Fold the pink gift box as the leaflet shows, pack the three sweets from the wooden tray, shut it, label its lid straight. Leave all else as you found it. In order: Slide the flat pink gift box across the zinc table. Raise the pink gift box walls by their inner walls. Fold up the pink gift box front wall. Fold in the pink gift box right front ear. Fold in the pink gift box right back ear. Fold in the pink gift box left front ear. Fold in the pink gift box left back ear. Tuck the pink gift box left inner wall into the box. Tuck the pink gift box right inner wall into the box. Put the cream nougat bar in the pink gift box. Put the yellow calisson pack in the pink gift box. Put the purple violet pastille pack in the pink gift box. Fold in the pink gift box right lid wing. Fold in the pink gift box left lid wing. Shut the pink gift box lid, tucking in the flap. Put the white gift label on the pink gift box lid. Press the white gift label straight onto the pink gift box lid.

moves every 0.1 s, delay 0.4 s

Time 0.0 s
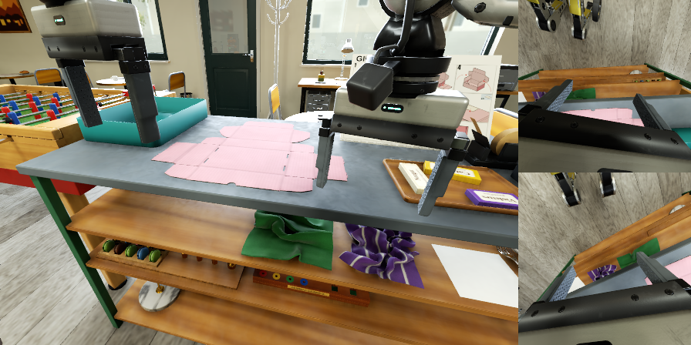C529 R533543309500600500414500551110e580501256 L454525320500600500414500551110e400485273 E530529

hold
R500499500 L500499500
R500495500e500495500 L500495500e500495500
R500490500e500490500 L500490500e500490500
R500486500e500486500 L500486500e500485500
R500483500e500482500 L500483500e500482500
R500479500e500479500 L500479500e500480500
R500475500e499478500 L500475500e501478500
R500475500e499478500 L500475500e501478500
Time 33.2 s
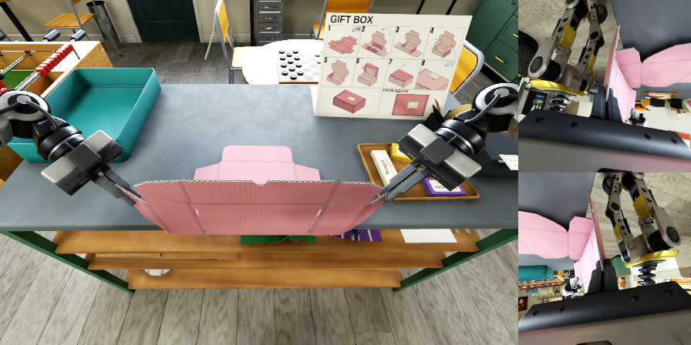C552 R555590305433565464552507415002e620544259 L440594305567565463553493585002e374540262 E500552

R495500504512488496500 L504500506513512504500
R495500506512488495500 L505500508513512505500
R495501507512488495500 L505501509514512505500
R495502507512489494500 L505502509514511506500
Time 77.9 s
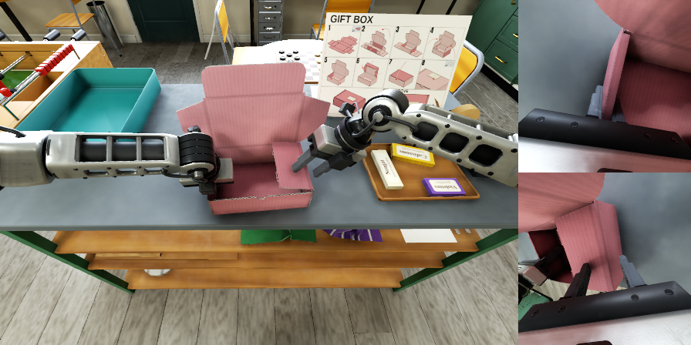C552 R525608335454588511589545511052e603556280 L468624337496593536600501509009e406552293 E500552

R496504502504501490500
R498503502503501494500
hold
hold
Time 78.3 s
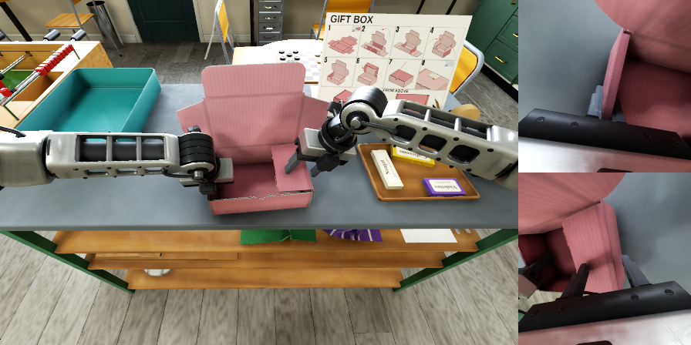C552 R522609335470594517595529511060e598556285 L468624337496593536600501510009e406552293 E500552

R500504503503501495500
R499507506505501489500
R499507508506502488500
R500509508507502489496
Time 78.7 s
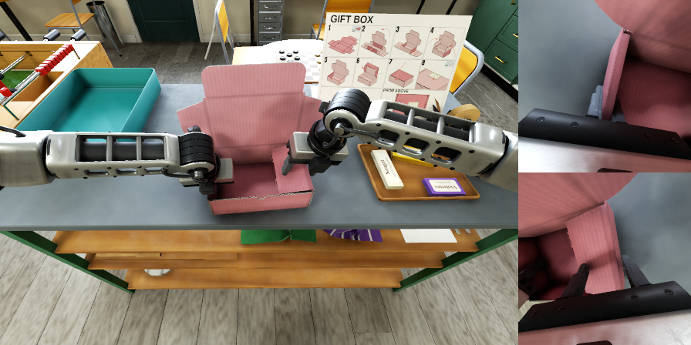C552 R521610336479595521597519511061e595555287 L468624337496593536600501510009e406552293 E500552

R501514509508501494500
R501519511508501498487
R502521510505500500500
R502520507502500500492
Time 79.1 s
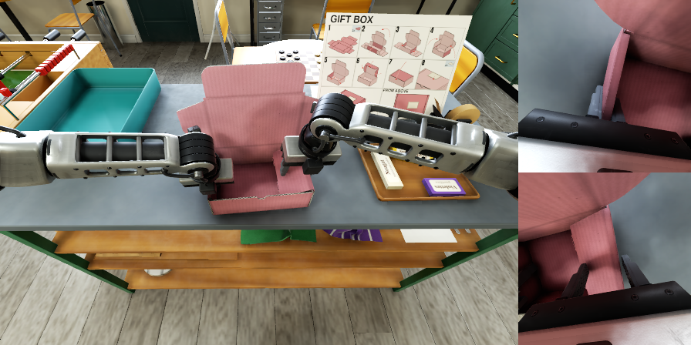C552 R521612338491596527599507510061e590556290 L468624337496593536600501510009e406552293 E500552

R503515504
R503513501
R505507501
R508501501500500500460
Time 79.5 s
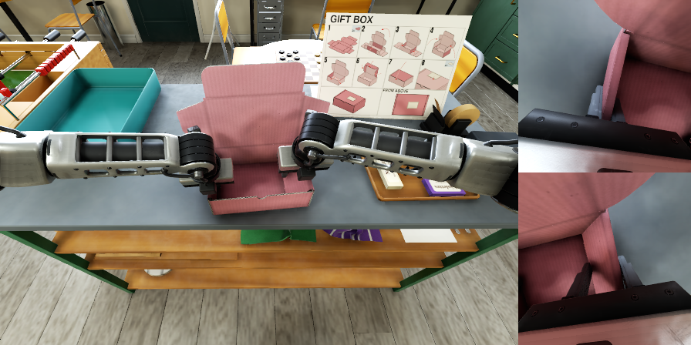C552 R521619342496593537600500510048e588559290 L468624337496593536600501510009e406552293 E500552

R509498501
R506498501
hold
hold
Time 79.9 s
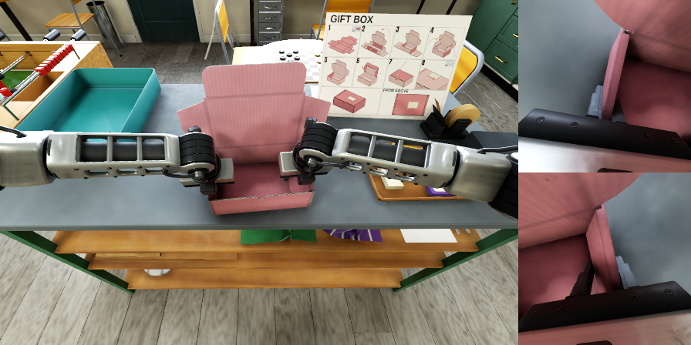C552 R523624343496593537600500509040e587561290 L469624337496593536600500510009e406552293 E500552

hold
R498499500
hold
hold
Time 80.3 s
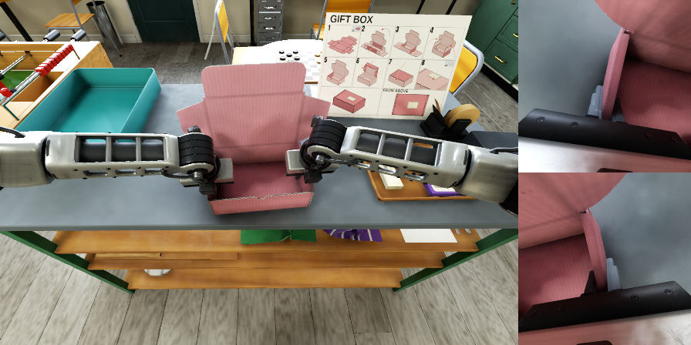C552 R526623343496593536600501509009e590560289 L468624337496593537600501510009e406552293 E500552

R498504500501500500507
R498510500
R498515500
R499517500501500500507
R499517499
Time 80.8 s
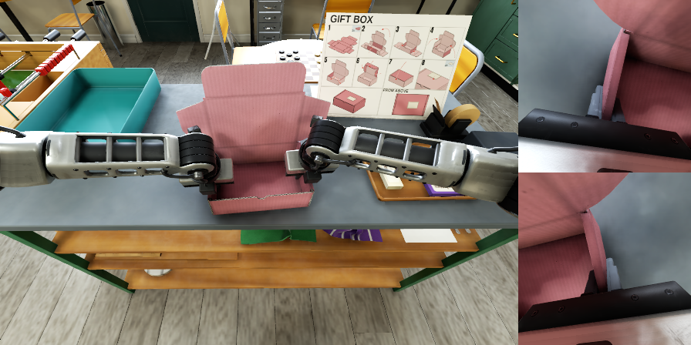C552 R526623343497593536600500509009e590560289 L468624337496593537600501510009e406552293 E500552

hold
hold
R499514500
R499508500
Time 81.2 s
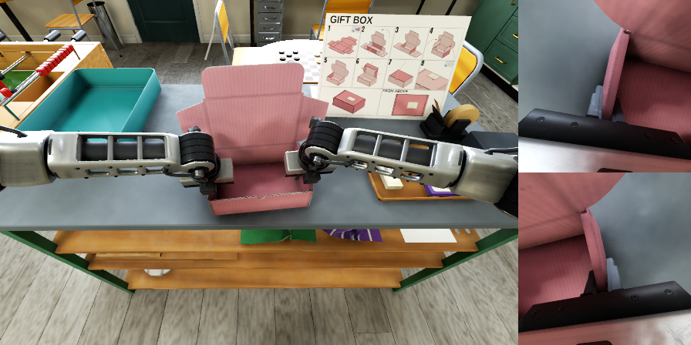C552 R526624344496593536600500510010e589561289 L468625337496594534599501510009e406552294 E500552

R499502500
R499501500
R499501500
hold
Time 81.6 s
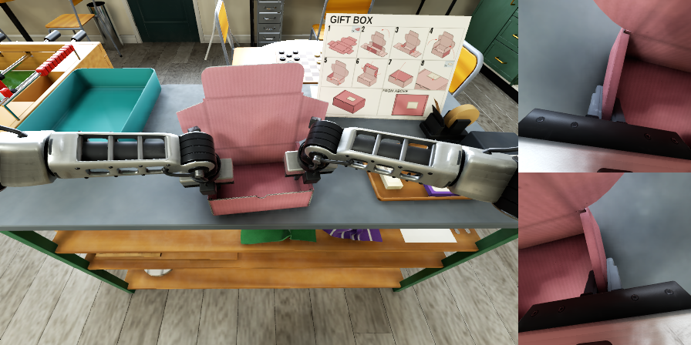C552 R526624344497593535600500510010e589560289 L468624337496594534599501510009e406552294 E500552

hold
R499502495501503501490e501499499 L500501501501503500500
R499502489501506501500 L500501501501506500500
R499502486501507500500 L501501500501507500500
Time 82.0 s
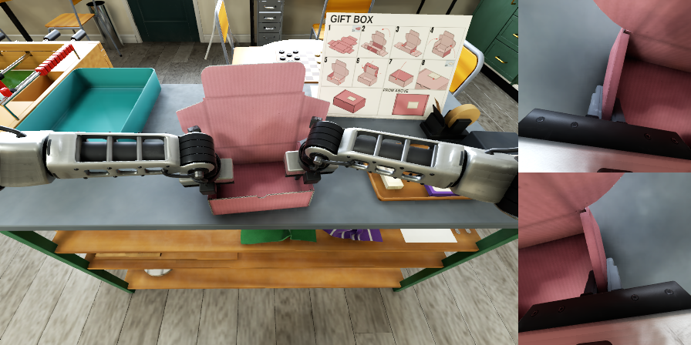C552 R526624344497593536600500509010e589560289 L468624337496593536600501510009e406552294 E500552

R499502487501506500500 L501501500501506500500
R499502492502504501500 L501501500501504500500
R499502497501502501523 L500501500501502500523
R498502499
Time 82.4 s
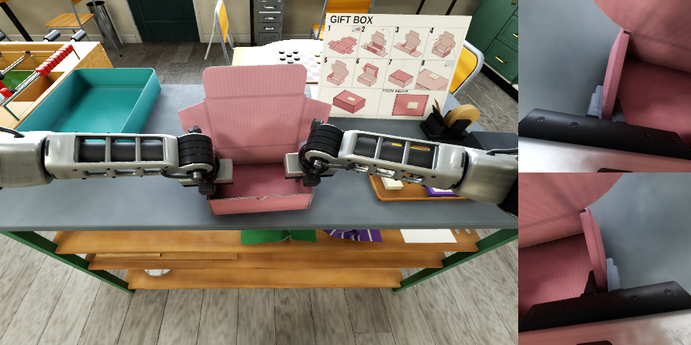C552 R526624341498593536600500505009e590560288 L468624337497593537600501506009e405552293 E500552

R499502499501500500500
L500502500
R499499498 L500498499
R499480492498500500500 L499480495498499500500
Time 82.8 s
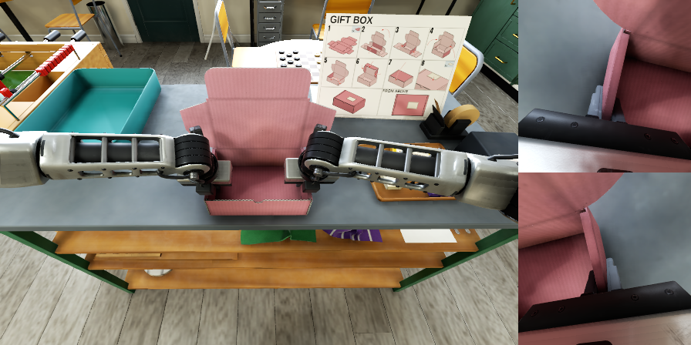C552 R526624338500593537600500499014e590561287 L468624337499593537600501499017e404551293 E500552

R499459487496500500500 L499459491495499500500e492476503
R499452486494500500500 L499453488493499500500
R503459489492500500506 L496458488492499500474
R521476496 L481471490494500500500
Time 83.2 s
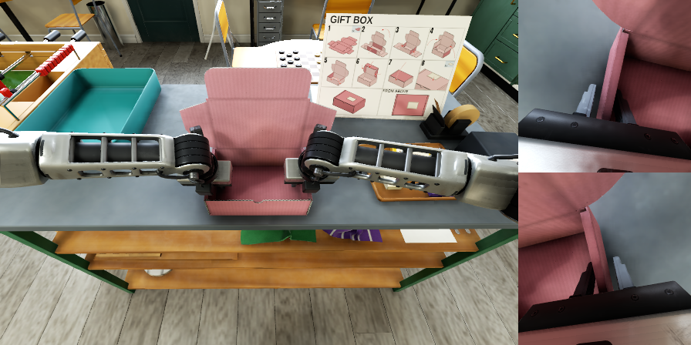C552 R526624337500593536600500499032e590561287 L469624336500593537600501499032e404551293 E500552

R540493501499500500505 L466483493498500500470
R549501503 L459491495
R550501504501499500506 L457497497
R549503506 L456500498
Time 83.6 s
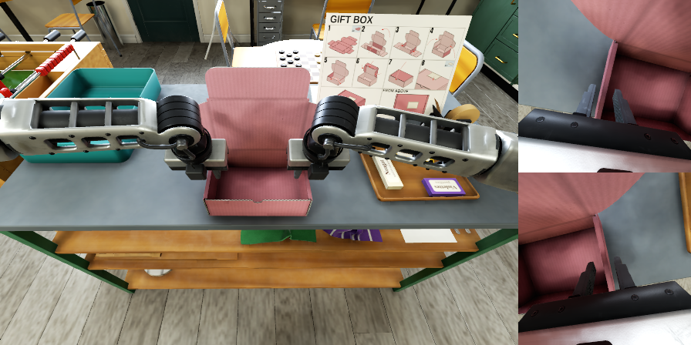C552 R526606332500596528600500500038e593554289 L468605331500596528600500500030e401541293 E500552

R548504509501500500506e523487476 L459501497
R546506515 L475500498
R544509520501500499505
R541512524501500499500
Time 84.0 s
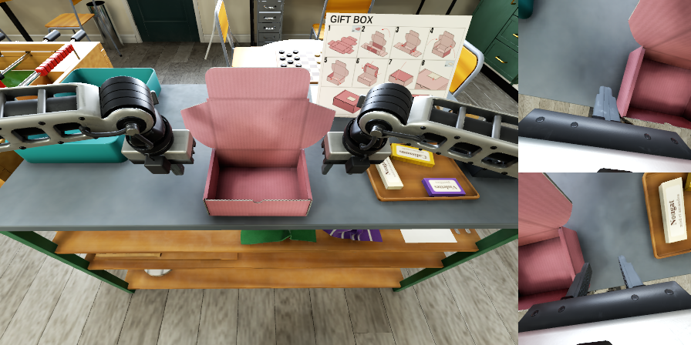C552 R546604333499596527600501500049e607550279 L451600329500596526600500500000e387537283 E500552

R539514526502500500500 L500501501
R537518525
R534521522501499500500
R520514514
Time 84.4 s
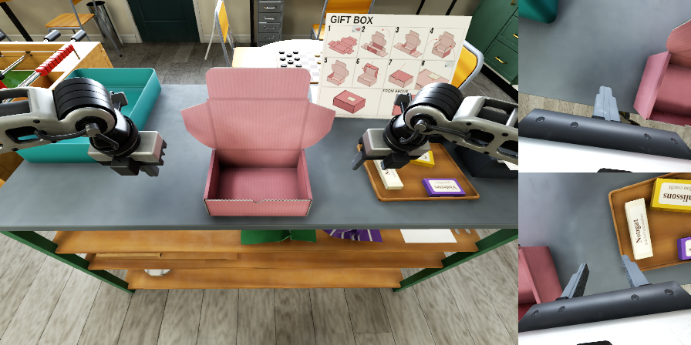C552 R567607339500596529600500500060e615546270 L439600328500597526600500500000e381536274 E500552

R506505504501500500500
hold
hold
hold
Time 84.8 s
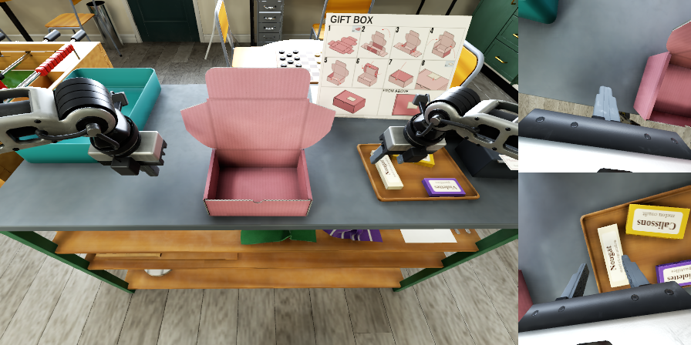C552 R583615350499595530600500501060e614547270 L439601329500597526600500500000e381536274 E500552

hold
R499499500
hold
hold
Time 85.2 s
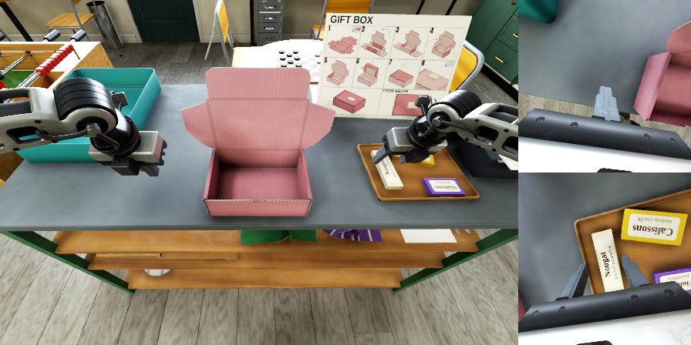C552 R585616351499595531600500501060e614548270 L439601329500597526600500500000e381536274 E500552

R500500500
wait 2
R503509499500499499500
R505517497500498499500
R503519498
R501516500
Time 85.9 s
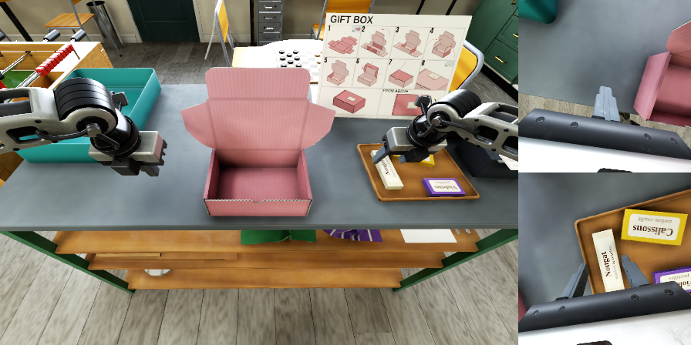C552 R585616351499595531600500501060e614548270 L439601329500597526600500500000e381536274 E500552

R500509500
hold
hold
R500500500500500500460
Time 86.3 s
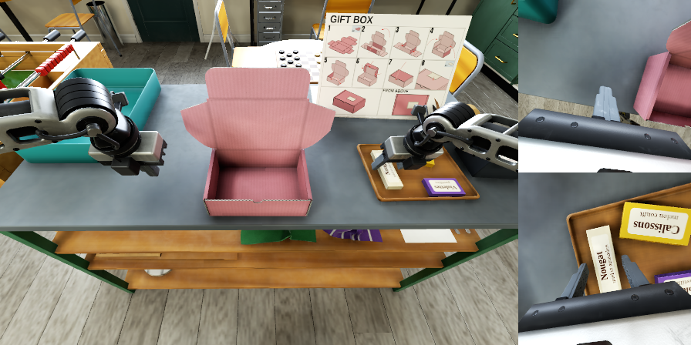C552 R586623350500595531600500503060e614550269 L439601329500597526600500500000e381536274 E500552

R500500500500500500460
R500500500500500500460
R499500500500500500490
R499498500500500500490
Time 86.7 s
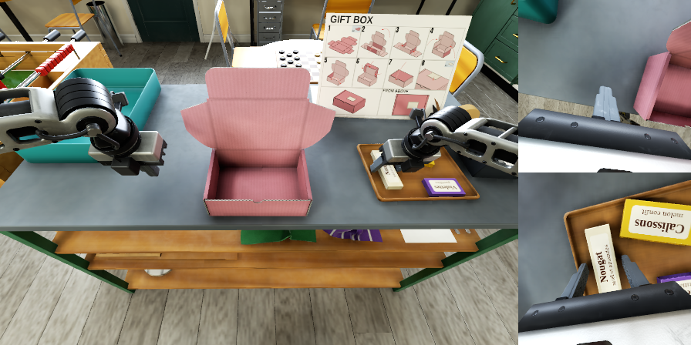C552 R586624350500595531600499503058e613551270 L439601329500597526600500500000e381536274 E500552

R500484500500500500490
R501472500
R500478500
hold
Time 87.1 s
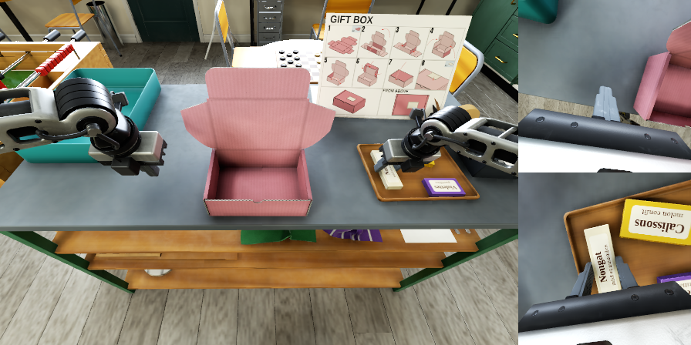C552 R586624350500595531600499503039e613551270 L439601329500597526600500500000e381536274 E500552

L500500500
hold
R498498498
R487488490
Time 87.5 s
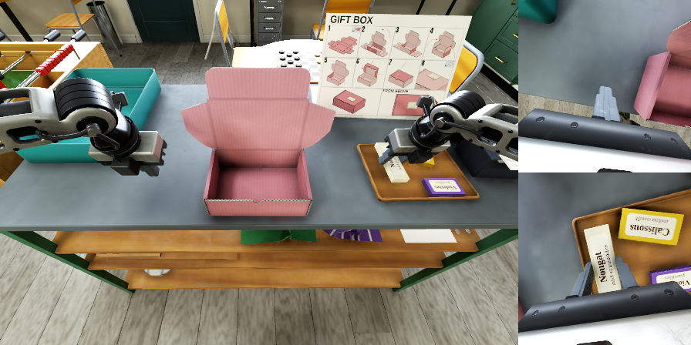C552 R586616350500595531600499503039e615548269 L439601329500597526600500500000e381536274 E500552

R475478480
R467477473
R462481471
R460484474e498496505
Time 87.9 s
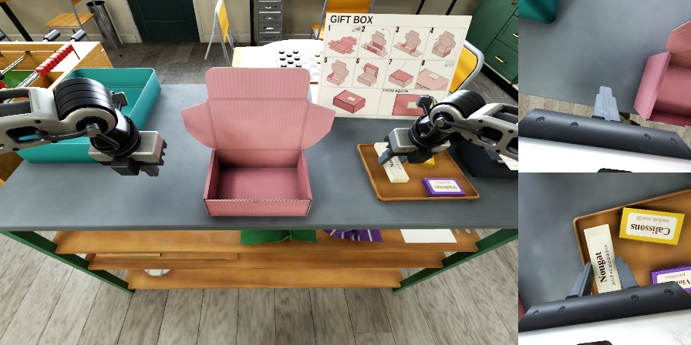C552 R585615349500595531600499503039e615548269 L439601328500597526600500500000e381536274 E500552

R457487478500501500500
R453491484
R450494491
R449497497
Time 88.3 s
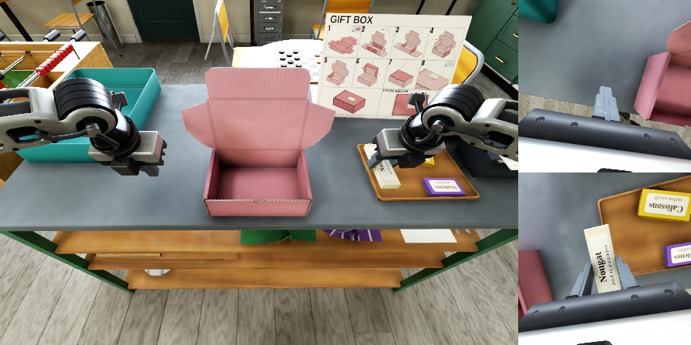C552 R569606337500595531600499503039e617545266 L439601328500597526600500500000e381536274 E500552

R448499500499501501500
R448499501e464509532
R449500501e462506530
R449500501501500500500
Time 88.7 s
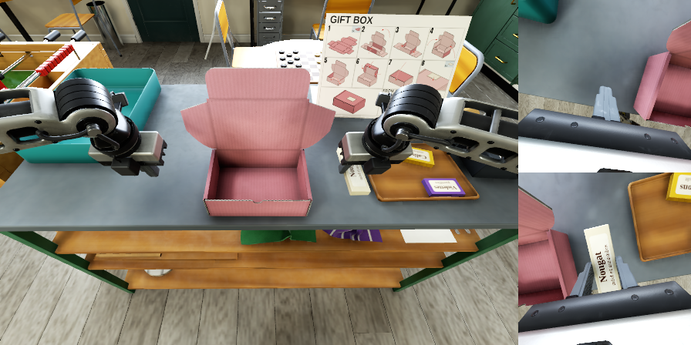C552 R548602331500595531600499502039e611548275 L439601328500597526600500500000e381536274 E500552

R448500502
R448501502
R449501502
R449501502500501500500
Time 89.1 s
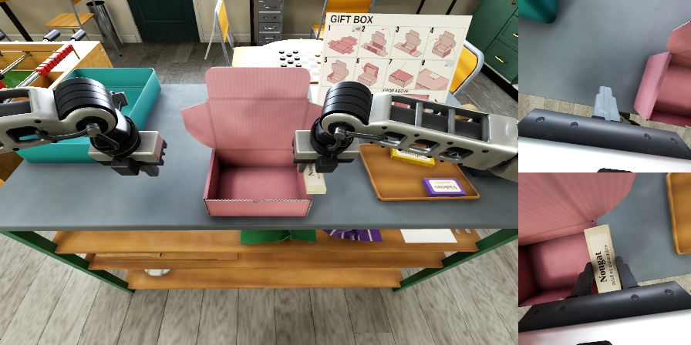C552 R525602332500595530600500501039e595552289 L439600328500597526600500500000e381536274 E500552

R449501502
R449501502
R453501501
R471500500
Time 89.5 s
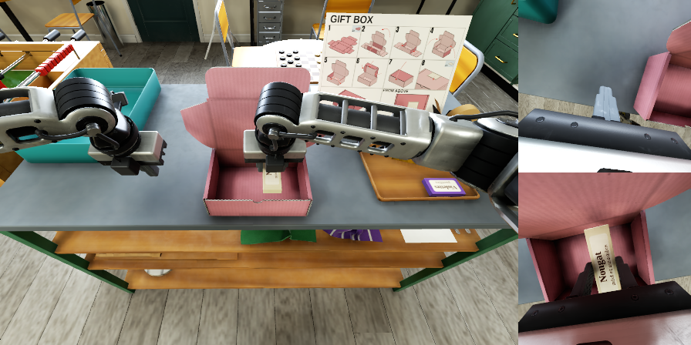C552 R502602333500595531600500500039e574555298 L439600328500597526600500500000e381536274 E500552

R491500500
hold
R501500500
R500503500
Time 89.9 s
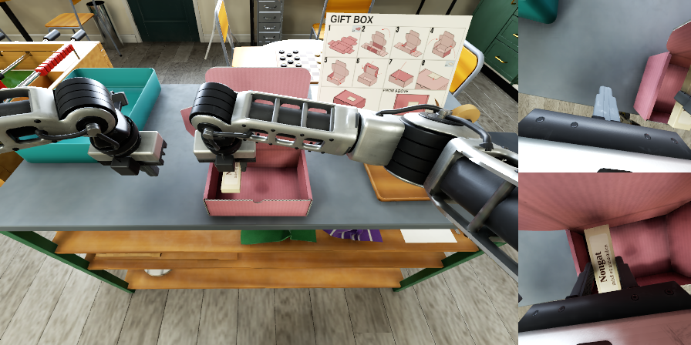C552 R481603334501595530600499500039e553555302 L439600328500597526600500500000e381536274 E500552

R500519500
R500536500
R500542500
R500539500
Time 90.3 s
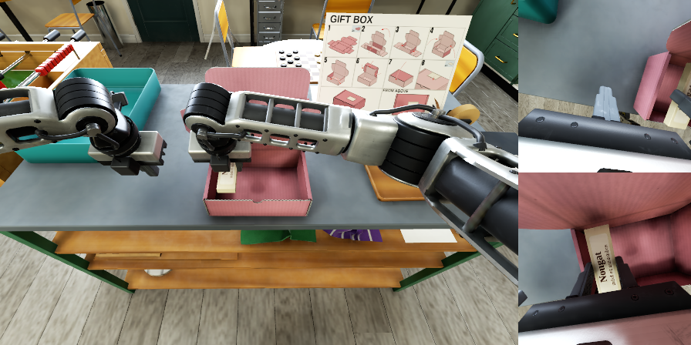C552 R480603334500595531600500500039e550555302 L439600328500597526600500500000e381536274 E500552

R500525499
R500512499
R500505500
hold
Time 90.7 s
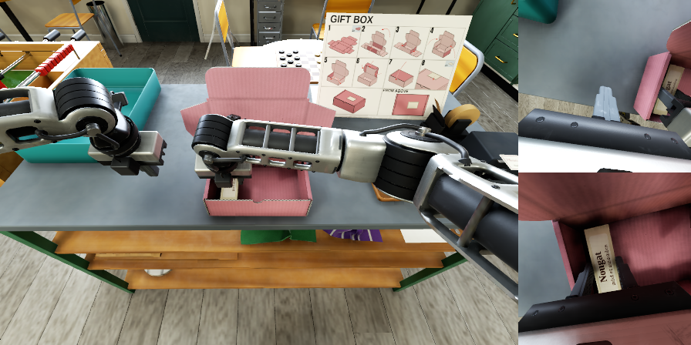C552 R480618334501595530600499500039e550560299 L439600328500597526600500500000e381536274 E500552

R500501500
R500501500500500500510
R500500500500500500509
R500500500
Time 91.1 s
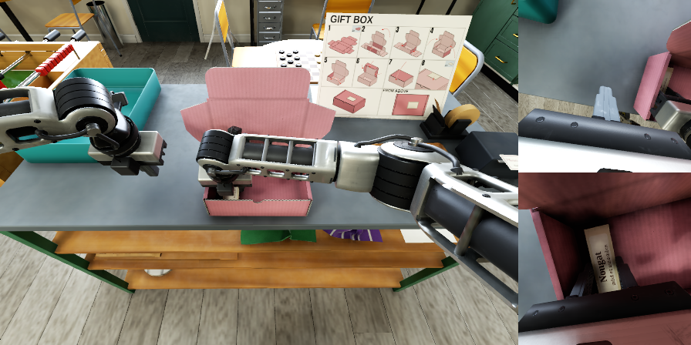C552 R480624334500595531600500500039e549563297 L439600328500597526600500500000e381536274 E500552

hold
hold
hold
R500479499
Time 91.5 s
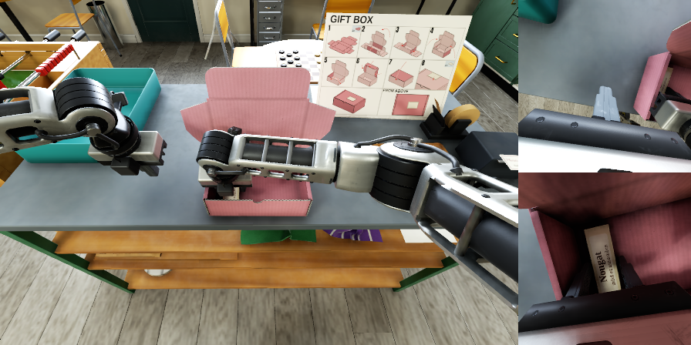C552 R480624334500595531600500500048e549563297 L439600328500597526600500500000e381536274 E500552

R501458497
R503451497
R508456497500502500500
R524473498499508501500
R541491499497515502504
R549500499497518502500
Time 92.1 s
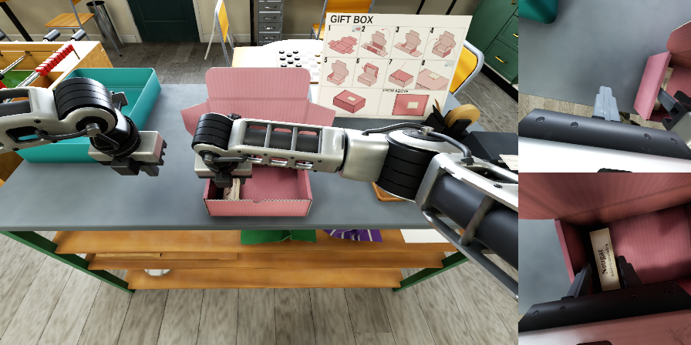C552 R481612333500595531600500500048e550560299 L439600328500597526600500500000e381536274 E500552

R549501499497519501500
R548500499497519501500
R549500500498519501503
R549501499498519501500
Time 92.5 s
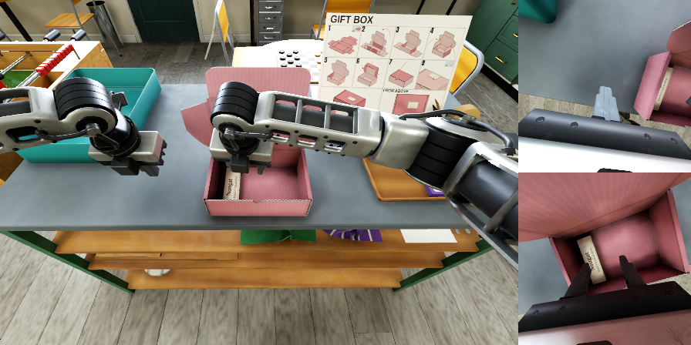C552 R494602332503596529599502484052e560556301 L439600328500597526600500500000e381536274 E500552

R549501499498518501500
R548501500499518501500
R548501500499519500504
R548502501499519500500
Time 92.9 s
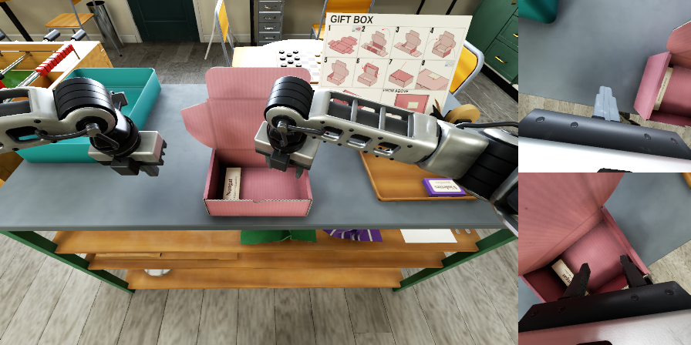C552 R515603332508597524590503456055e577557296 L439600328500597526600500500000e381536274 E500552

R548503502499519500500
R548504504499518499500
R548504506500518499504
R546504511500519499500
